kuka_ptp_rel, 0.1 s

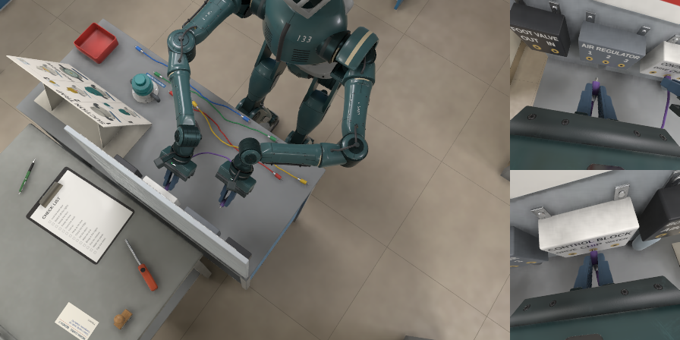R joints 93 5 -94 52 -114 65 52, 704 -33 1021, 60 -1 -80, 1 -100 2, 12. L joints 90 32 -82 85 -121 76 54, 644 150 1056, 62 1 -79, -1 -100 -1, 12. Torso joints 396. Base. Camera 865 403 2431, -25 -17 -95, -60 80 2

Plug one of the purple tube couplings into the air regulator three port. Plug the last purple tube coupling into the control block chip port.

R: PTP_REL {A1 -0.05, A2 -0.26, A3 0.05, A4 -0.55, A5 0.09, A6 -0.10, A7 -0.31}
R: GRIP(0.2)
L: PTP_REL {A1 -0.01, A2 -0.03, A3 -0.01, A4 -0.06, A5 0.01, A6 -0.02, A7 -0.03}
L: GRIP(0.0)
